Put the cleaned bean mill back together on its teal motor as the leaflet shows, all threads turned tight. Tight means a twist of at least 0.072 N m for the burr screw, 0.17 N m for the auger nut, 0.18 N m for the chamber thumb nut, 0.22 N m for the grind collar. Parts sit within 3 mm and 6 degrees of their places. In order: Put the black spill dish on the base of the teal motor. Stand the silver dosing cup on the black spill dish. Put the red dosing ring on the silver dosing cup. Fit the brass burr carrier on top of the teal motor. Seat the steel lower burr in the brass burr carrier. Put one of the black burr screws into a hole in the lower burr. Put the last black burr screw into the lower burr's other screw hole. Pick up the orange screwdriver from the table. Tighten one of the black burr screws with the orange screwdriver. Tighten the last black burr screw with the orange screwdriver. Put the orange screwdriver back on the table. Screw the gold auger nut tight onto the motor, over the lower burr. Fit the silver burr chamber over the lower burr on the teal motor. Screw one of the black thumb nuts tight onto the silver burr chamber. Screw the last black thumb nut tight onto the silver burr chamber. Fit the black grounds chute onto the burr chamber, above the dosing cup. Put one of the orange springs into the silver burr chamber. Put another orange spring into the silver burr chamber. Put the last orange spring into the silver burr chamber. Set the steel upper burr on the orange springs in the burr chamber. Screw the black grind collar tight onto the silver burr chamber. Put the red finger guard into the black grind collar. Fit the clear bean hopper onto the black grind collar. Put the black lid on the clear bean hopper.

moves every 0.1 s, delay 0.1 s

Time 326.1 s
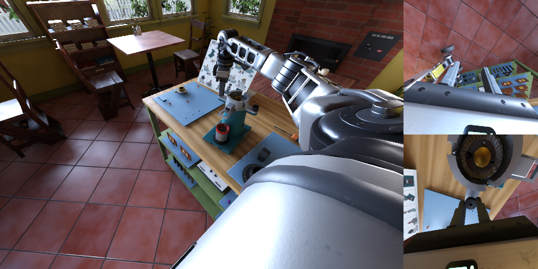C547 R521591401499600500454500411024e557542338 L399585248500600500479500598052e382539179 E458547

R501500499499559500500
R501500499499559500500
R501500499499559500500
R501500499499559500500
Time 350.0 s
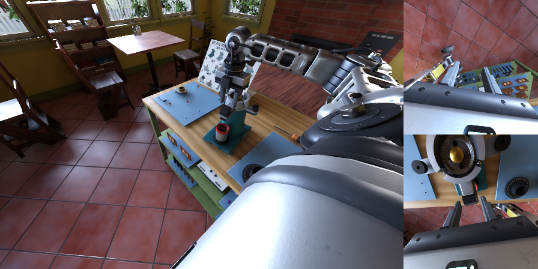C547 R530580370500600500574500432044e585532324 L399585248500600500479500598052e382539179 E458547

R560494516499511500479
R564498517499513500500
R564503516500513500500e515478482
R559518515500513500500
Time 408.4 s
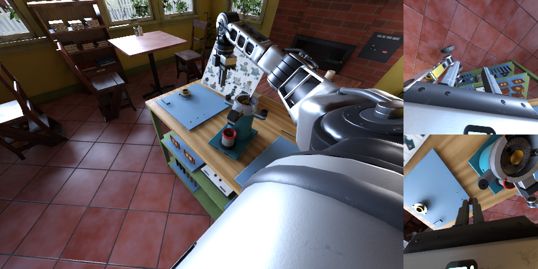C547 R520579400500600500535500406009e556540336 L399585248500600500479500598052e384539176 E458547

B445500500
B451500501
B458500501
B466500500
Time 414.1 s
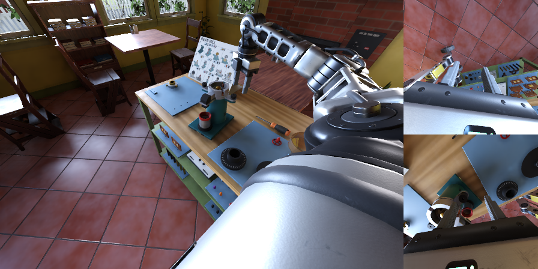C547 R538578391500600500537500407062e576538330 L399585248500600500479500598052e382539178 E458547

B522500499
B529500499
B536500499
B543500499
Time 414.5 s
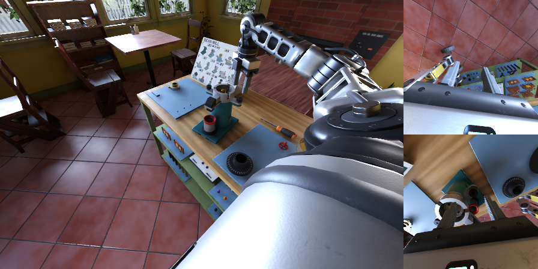C547 R538578391500600500537500407062e575538330 L399585248500600500479500598052e382539179 E458547

B548500499
B553500499
B558500499
B562500499
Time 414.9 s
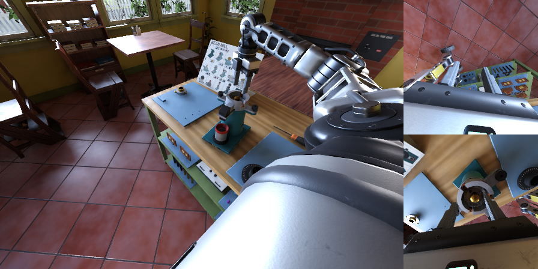C547 R538578391500600500537500407062e575538330 L399585248500600500479500598052e382539179 E458547

B565500499
B568500498
B570500498
B571500498
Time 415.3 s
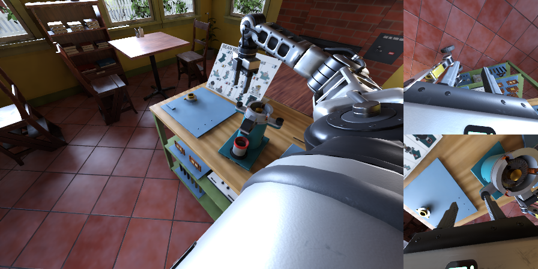C547 R538579390500600500537500407062e578538327 L399585248500600500479500598052e385539176 E458547

B570500499
B570500499
B569500498
B567499498
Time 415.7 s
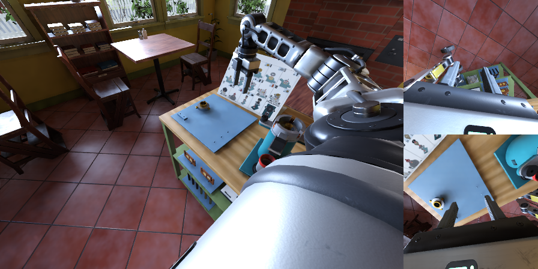C547 R538578390500600500536500407062e576538330 L399585248500600500479500598052e382539179 E458547

B563499499
B559500499
B555500499
B551500499
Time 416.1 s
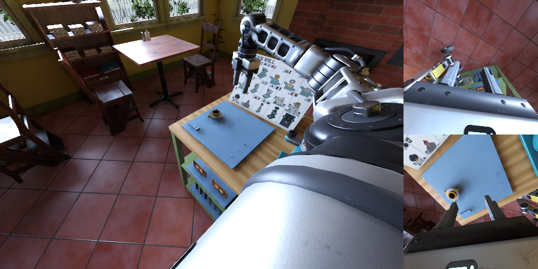C547 R538578390500600500536500407062e578538328 L399585248500600500479500598052e384539176 E458547

R500500500 B545500499
B539500499
B532500499
B525500499
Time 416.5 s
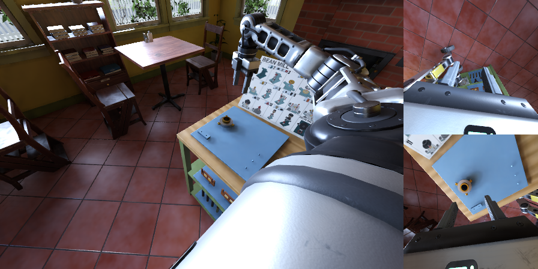C547 R538579390500600500536500407062e576538330 L399585248500600500479500598052e382539178 E458547

B518500499
B510500500
hold
hold
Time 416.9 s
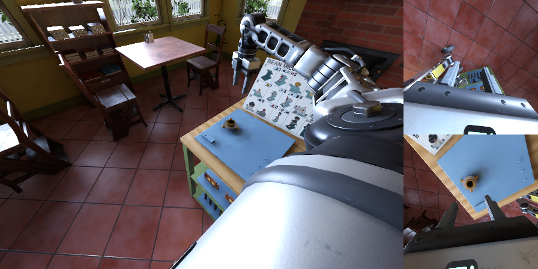C547 R538579390500600500536500407062e576538330 L399585248500600500479500598052e382539178 E458547

hold
hold
hold
hold
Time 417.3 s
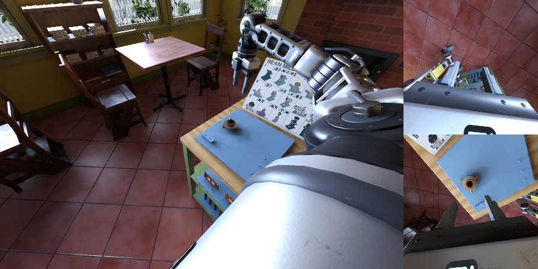C547 R538579390500600500536500407062e575538330 L399585248500600500479500598052e382539179 E458547

R499516500
R498533501
R498547502
R497554502
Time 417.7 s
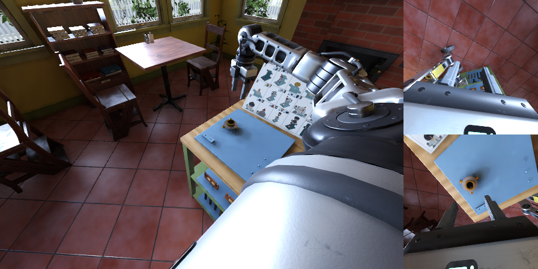C547 R538591391500600500536500407062e575541330 L399585248500600500479500598052e382539179 E458547

R497558501
R498556501
R498547501
R498535501
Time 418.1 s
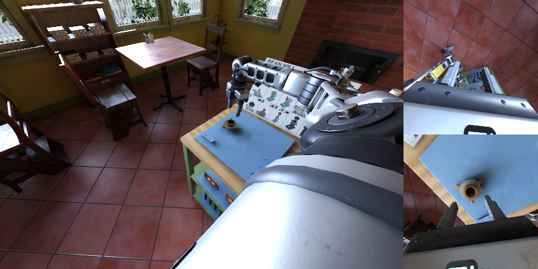C547 R536616391500600500537500407062e572548330 L399585248500600500479500598052e382539178 E458547

R499519500
R500506500
hold
hold
hold
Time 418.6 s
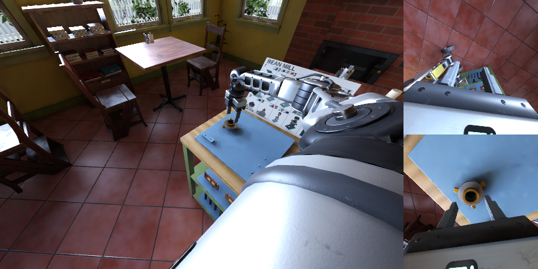C547 R536620392500600500536500407062e570550330 L399585248500600500479500598052e382539179 E458547

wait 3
R500511499
R500521499
R501524500
R500520500
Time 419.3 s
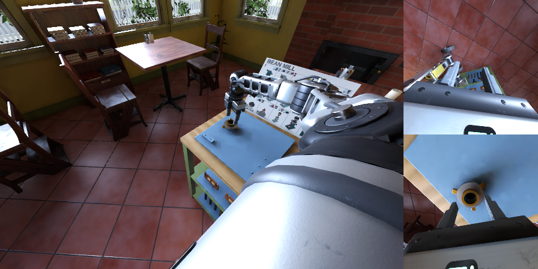C547 R536627391500600500537500407062e569553329 L399585248500600500479500598052e382539178 E458547

R500512500
R500505500500500500471
hold
hold
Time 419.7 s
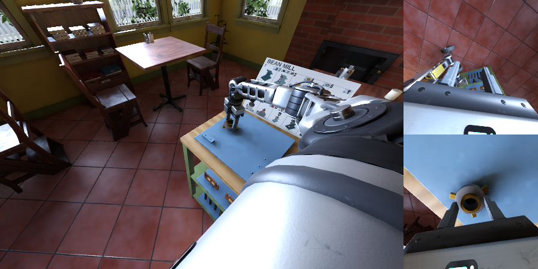C547 R536630391500600500536500407043e567555329 L399585248500600500479500598052e382539179 E458547

hold
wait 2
R500493500
R500485500
R498471503501503500500
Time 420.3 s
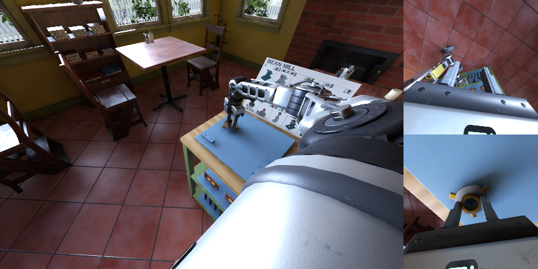C547 R536626391500600500536500407044e568553329 L399585248500600500479500598052e382539178 E458547

R494458505500507500500
R491449508500512500500
R487446510500516500500
R487444511500517500500
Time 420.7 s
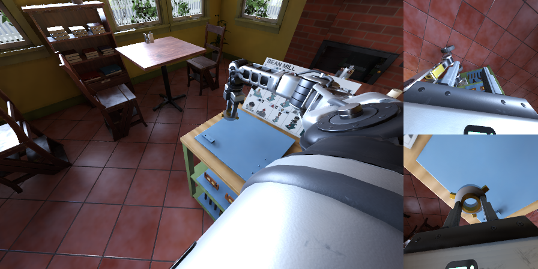C547 R533607394500600500520500402044e568547332 L399585248500600500479500598052e382539178 E458547

R486445510500517500500
R486446510500517500500
R487448510500516500500
R489455509501514501500
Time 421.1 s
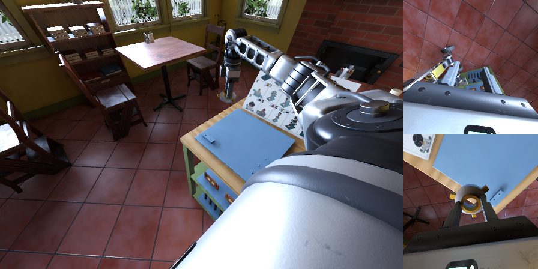C547 R526581399500600500492500400044e560541336 L399585248500600500479500598052e382539178 E458547

R492466507501511500500
R496481503
R498494501500501500500
hold
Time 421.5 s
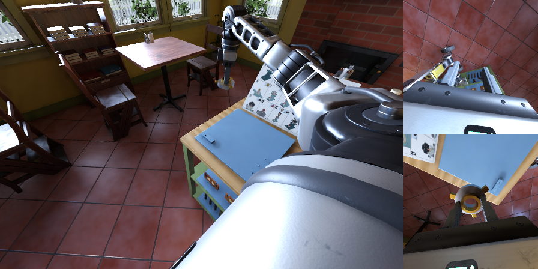C547 R525575401500600500485500401044e556538338 L399585248500600500479500598052e382539178 E458547

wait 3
R500498499
hold
R500499499
hold
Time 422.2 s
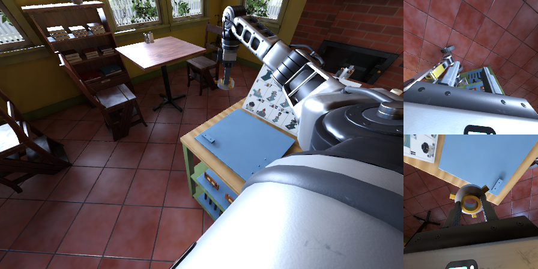C547 R525575401500600500485500401044e556538338 L399585248500600500479500598052e382539178 E458547

hold
hold
B498500500
B493500500
B485500500
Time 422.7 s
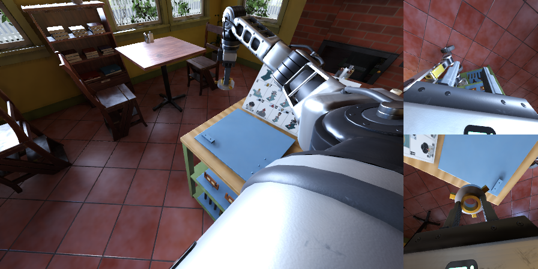C547 R525576401500600500485500401044e557538338 L399585248500600500479500598052e382539178 E458547

B477500501
B469500501
B462500501
B456500501
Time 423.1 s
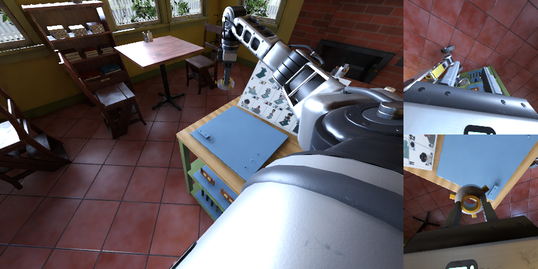C547 R525576401500600500485500401044e556538338 L399585248500600500479500598052e382539178 E458547

B450500502
B445500502
B440500501
B436500501
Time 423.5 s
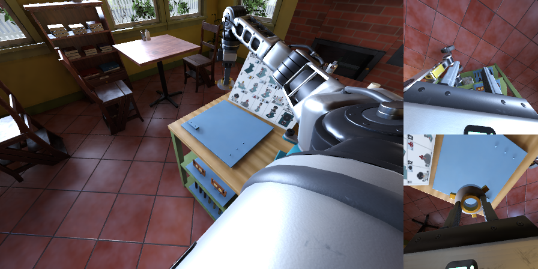C547 R525575401500600500485500401044e556538338 L399585248500600500479500598052e382539178 E458547

B433500502
B431500502
B430500502
B430500502
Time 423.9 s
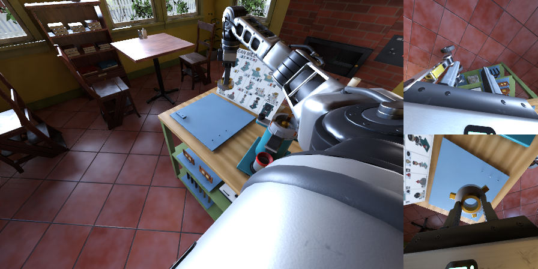C547 R525575401500600500485500401044e556538338 L399585248500600500479500598052e382539178 E458547

B430499502
B431499502
B433500502
B437500502
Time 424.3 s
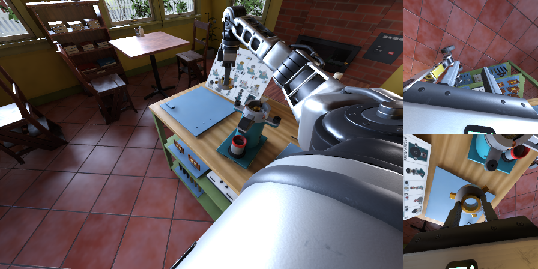C547 R525575401500600500485500401044e556538338 L399585248500600500479500598052e382539178 E458547

B441500502
B445500501
B450500501
B456500501
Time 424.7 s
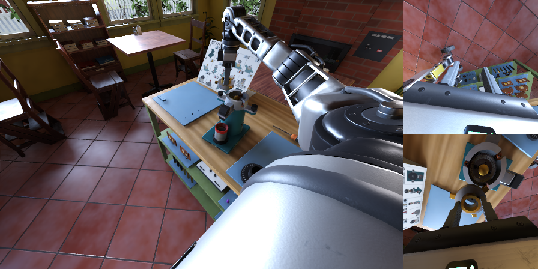C547 R525575401500600500485500401044e556538338 L399585248500600500479500598052e382539179 E458547

B463500501
B470500501
B478500501
B485500500
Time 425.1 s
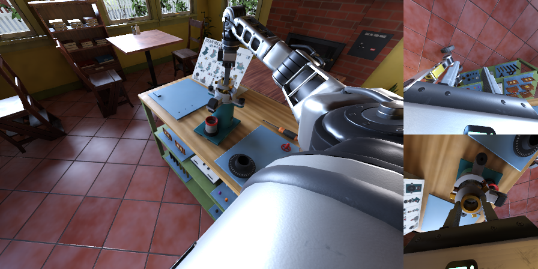C547 R524575401500600500485500401044e556538338 L399585248500600500479500598052e382539179 E458547

hold
hold
hold
hold
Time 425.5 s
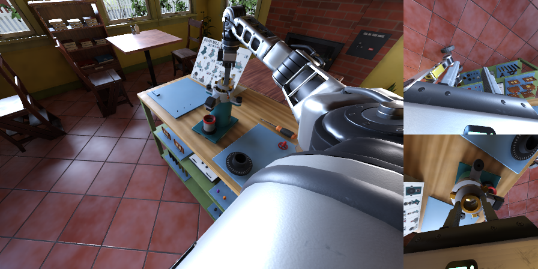C547 R525576401500600500485500401044e556538338 L399585248500600500479500598052e382539178 E458547

hold
hold
hold
R498502503
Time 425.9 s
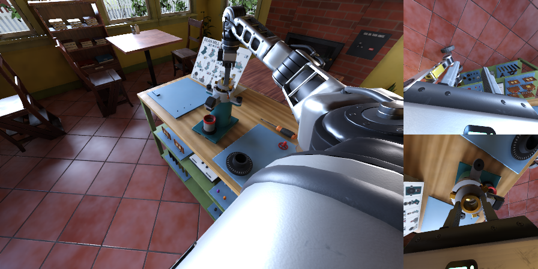C547 R525576401500600500485500401044e556538338 L399585248500600500479500598052e382539178 E458547

R496504506
R496504505
R498502502
R501504500
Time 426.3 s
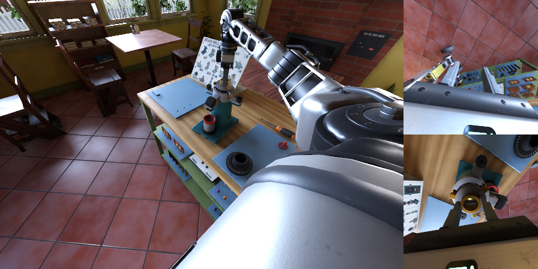C547 R523578403500600500485500401044e553538339 L399585248500600500479500598052e382539178 E458547

R501508499
R500510500
R500509500
R500505499
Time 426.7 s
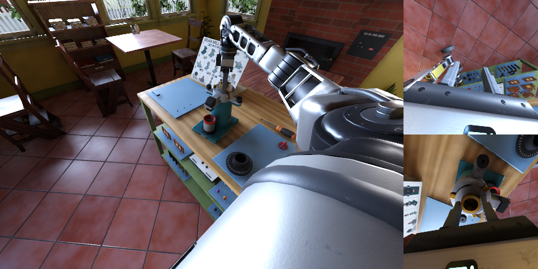C547 R523582403500600500485500401044e554540338 L399585248500600500479500598052e382539178 E458547

hold
hold
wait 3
R499497500
hold
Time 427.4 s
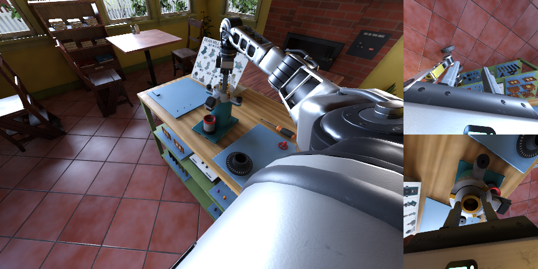C547 R523583403500600500485500401044e554540338 L399585248500600500479500598052e382539178 E458547

hold
hold
R500501500
R500502500
R500502500
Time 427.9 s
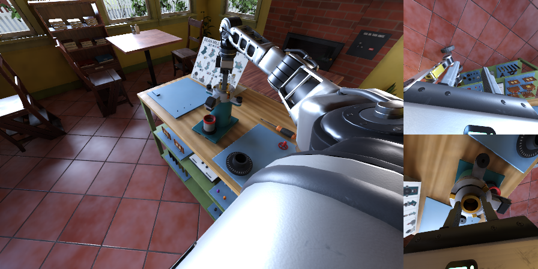C547 R523583403500600500485500401044e554540338 L399585248500600500479500598052e382539178 E458547

R500501500500501500510
hold
R500499500500500500500
R500501500
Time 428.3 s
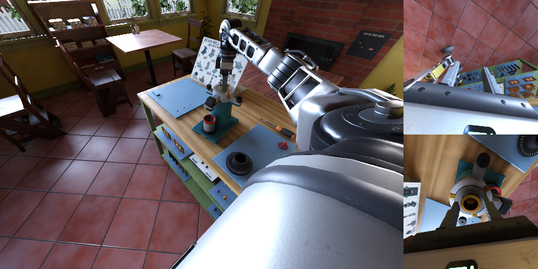C547 R523584403500600500484500401054e554540339 L399585248500600500479500598052e382539179 E458547

hold
hold
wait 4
R500501500
hold
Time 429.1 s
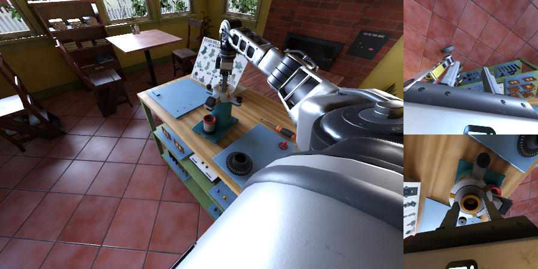C547 R523584403500600500484500401054e554541339 L399585248500600500479500598052e382539179 E458547

hold
hold
R500488500
R501478497
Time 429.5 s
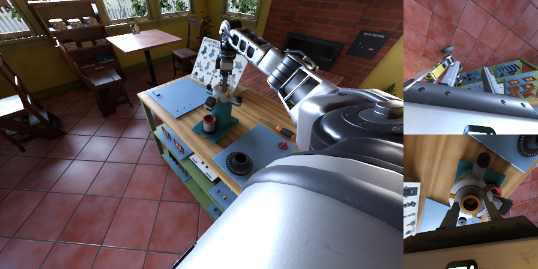C547 R523582403500600500484500401054e554540339 L399585248500600500479500598052e382539178 E458547

R504476484
R507481468
R511490454
R513501444500500500522
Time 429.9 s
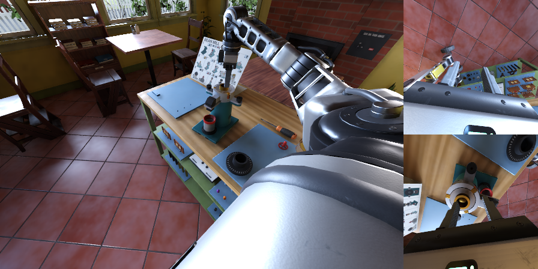C547 R526574391500600501484501401054e567539334 L399585248500600500479500598052e382539178 E458547

R513516442
R512529444
R511539448
R510544451
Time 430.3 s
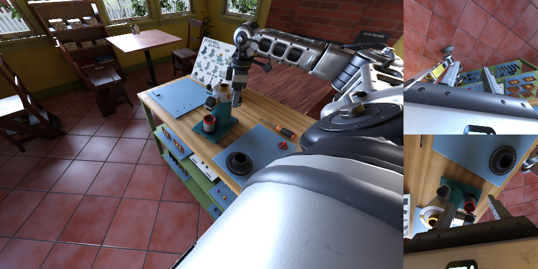C547 R531585367501600502485502401076e588529322 L399585248500600500479500598052e382539179 E458547

R510547453
R510547454
R510547455
R510545456
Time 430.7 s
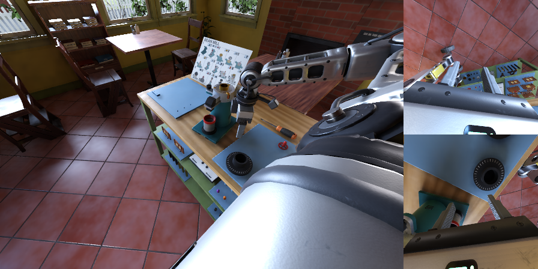C547 R536608344500600501484501401076e593520316 L399585248500600500479500598052e382539179 E458547

R509538462
R507530470
R504517482499500500500
hold
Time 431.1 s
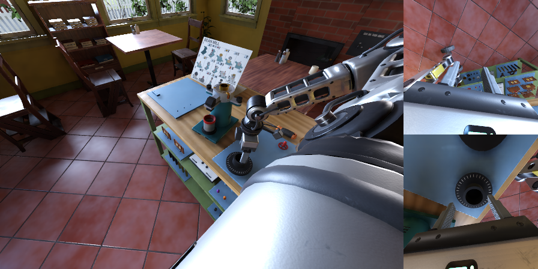C547 R539619333500600500484500401076e593520316 L399585248500600500479500598052e382539179 E458547

R500501500
hold
R499501500
R498509499
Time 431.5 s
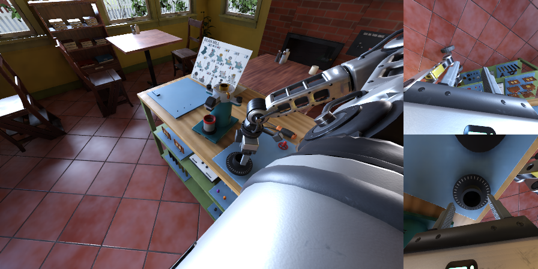C547 R538619333500600500484500401076e593520316 L399585248500600500479500598052e382539179 E458547

R497519499
R498523500
R500521500
R500514500
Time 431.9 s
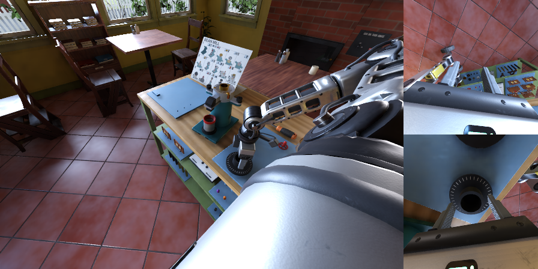C547 R538628333500600500484500401076e591527318 L399585248500600500479500598052e382539178 E458547

R500506500500500500471
hold
hold
hold
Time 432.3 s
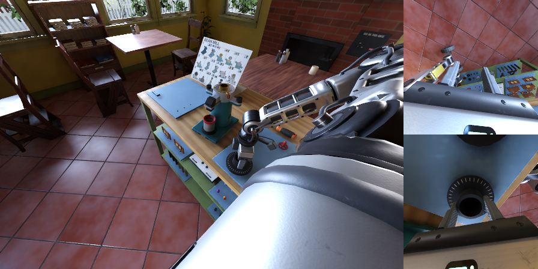C547 R538630333500600499484500401057e591528319 L399585248500600500479500598052e382539178 E458547

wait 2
R500493500
R500484501501499500500
R498471508501492500500
R496461517500484500500
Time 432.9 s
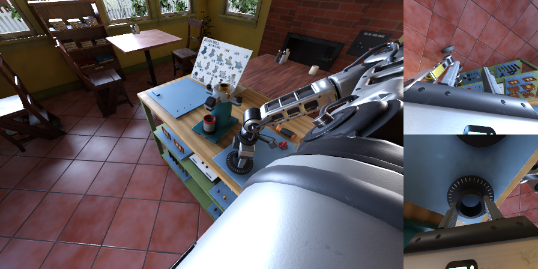C547 R538625334500600500486500401057e592524317 L399585248500600500479500598052e382539178 E458547

R494454526499475500500
R493451534500467500500
R492450537500464500500
R492450537500463500500
